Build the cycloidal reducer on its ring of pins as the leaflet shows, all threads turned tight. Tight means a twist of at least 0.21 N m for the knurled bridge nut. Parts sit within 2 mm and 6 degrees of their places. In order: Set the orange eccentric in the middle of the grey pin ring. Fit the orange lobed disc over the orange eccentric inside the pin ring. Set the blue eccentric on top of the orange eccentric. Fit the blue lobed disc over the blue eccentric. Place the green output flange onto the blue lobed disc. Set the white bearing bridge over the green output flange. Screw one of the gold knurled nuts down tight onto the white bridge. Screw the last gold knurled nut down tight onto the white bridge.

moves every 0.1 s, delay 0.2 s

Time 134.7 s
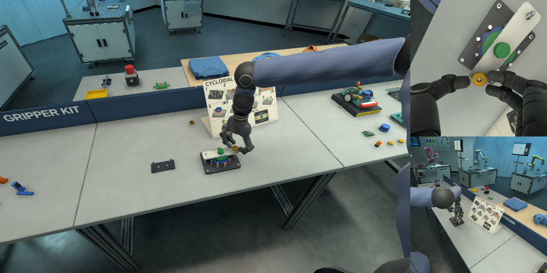C545 R530672399500600500422500563028t500473659i515524661m485524661e623548361 E487544

R499498498501452499500m500500499e498492501
R499498498501452499500
R499498499500453500500e497493501
R500499499500455500500
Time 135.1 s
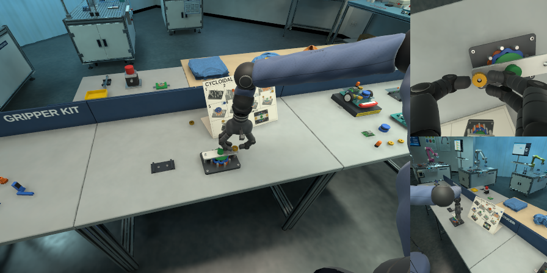C545 R530673399500600500400500496027t500475658i515524661m485524661e622546361 E487544

R499498499500454500500e500500500
R499498498500453499500
R499498498501452499500
R499498499501451500500e498492500
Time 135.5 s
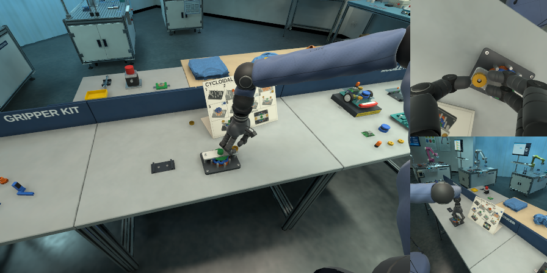C545 R530673399500600500426500433027t500475658i515524661m485524660e621543362 E487544

R499499499500452500500
R499499498500452500500
R499498499501451500500e496494501
R500499499501451500500
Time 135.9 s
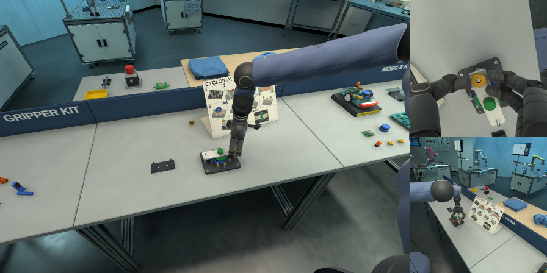C545 R530672399500600500487500401027t500475658i515524661m485524660e620540362 E487544

R500498499500452500500e495490501
R500499498500452499500
R499497499501451500500
R499498498501452500500
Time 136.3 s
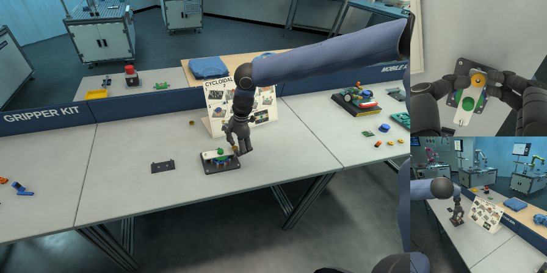C545 R530673399500600500556500417027t500475658i515524661m485524660e618536362 E487544

R499498499500452500500e495491501
R499499499500451499500
R499498500501451500500
R499498499501451500500e494491501
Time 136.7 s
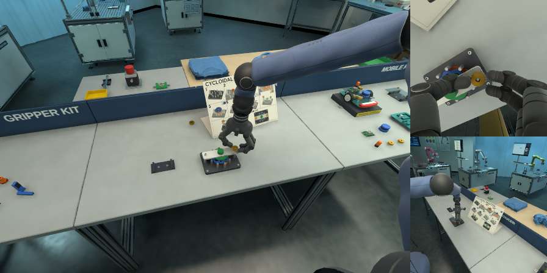C545 R530673399500600500597500474027t500475658i515524661m485524660e616532363 E487544

R500499498500452500500
R499499499500451500500
R500498499500450500500e492489501
R499498499501457500500
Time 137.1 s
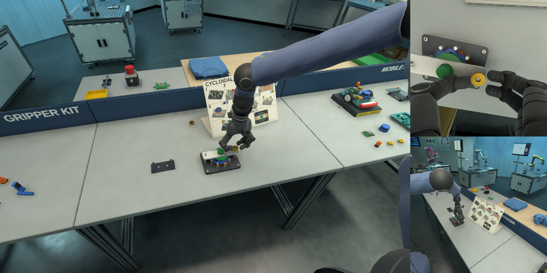C545 R530673399500600500590500544027t500475658i515524661m485524660e614527363 E487544

R499498499501477499500
hold
hold
hold
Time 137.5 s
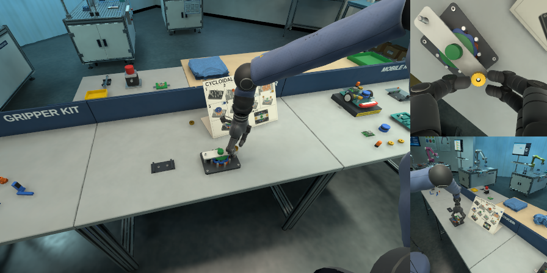C545 R530673399500600500551500586027t500475658i515524661m485524660e611523363 E487544

R499500498500503500500t500504500i500494499m500495500e505508500
R499500498500506500500e507513500
R500500499500511500500t500504500
R500498500500517500500t500498500i500495500m500495500
